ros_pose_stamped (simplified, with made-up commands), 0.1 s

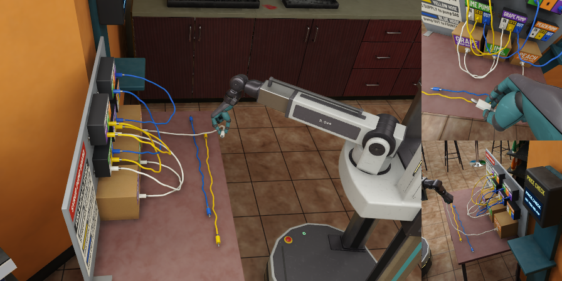R 630 -195 1006, -27 34 -90, 93 -15 -34, 10, tips 15 34 122, 23 60 122, 7 58 123, -8 29 64, -17 31 57. Base. Camera 694 1097 2095, -1 -75 -66, -100 -4 6
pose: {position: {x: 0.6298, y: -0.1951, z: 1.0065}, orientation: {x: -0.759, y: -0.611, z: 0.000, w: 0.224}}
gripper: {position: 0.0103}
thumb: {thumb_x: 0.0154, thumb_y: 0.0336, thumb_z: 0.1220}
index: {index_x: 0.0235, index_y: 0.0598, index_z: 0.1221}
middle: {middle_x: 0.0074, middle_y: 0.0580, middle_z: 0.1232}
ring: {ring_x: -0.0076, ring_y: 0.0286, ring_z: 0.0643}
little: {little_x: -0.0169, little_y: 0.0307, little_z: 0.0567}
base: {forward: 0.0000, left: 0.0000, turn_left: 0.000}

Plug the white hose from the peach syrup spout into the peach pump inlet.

pose: {position: {x: 0.6318, y: -0.2447, z: 1.0302}, orientation: {x: -0.782, y: -0.564, z: 0.028, w: 0.263}}
gripper: {position: 0.0000}
thumb: {thumb_x: 0.0173, thumb_y: 0.0536, thumb_z: 0.1140}
index: {index_x: 0.0218, index_y: 0.0509, index_z: 0.1194}
middle: {middle_x: 0.0060, middle_y: 0.0470, middle_z: 0.1183}
ring: {ring_x: -0.0078, ring_y: 0.0289, ring_z: 0.0631}
little: {little_x: -0.0164, little_y: 0.0307, little_z: 0.0574}
base: {forward: 0.0001, left: 0.0000, turn_left: 0.000}
